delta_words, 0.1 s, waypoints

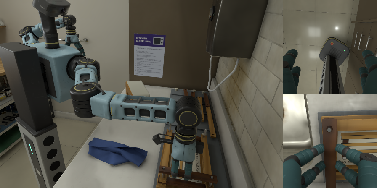R 134 477 416, 3 100 0, 24 0 97, 15, tips 18 -15 129, 19 16 130, -19 17 130, -19 -15 130. L -459 341 1284, 0 100 0, 99 0 -17, 112, tips 19 66 131, 19 -66 131, -19 -66 131, -19 66 131. Base. Camera 563, 1 45 90, 100 -2 0

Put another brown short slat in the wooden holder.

R left 1 down 22 tipaway 0 close 14t501517493i500471483m500470483r500529483 L right 0 tipaway 0 B500500500
